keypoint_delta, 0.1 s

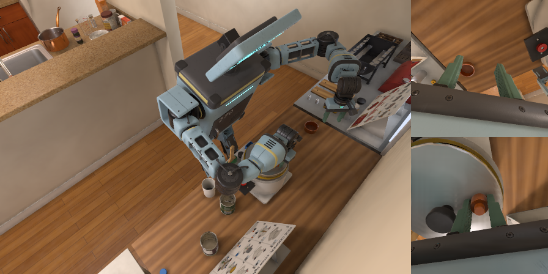R 273 992 606, 1 100 0, 67 0 -75, 27. L 543 899 778, 0 100 0, -100 0 4, 56. Base. Camera 1209, -5 79 62, 100 7 0

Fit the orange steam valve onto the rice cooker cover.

R501512500516500480480501520 L501500499 B500500500
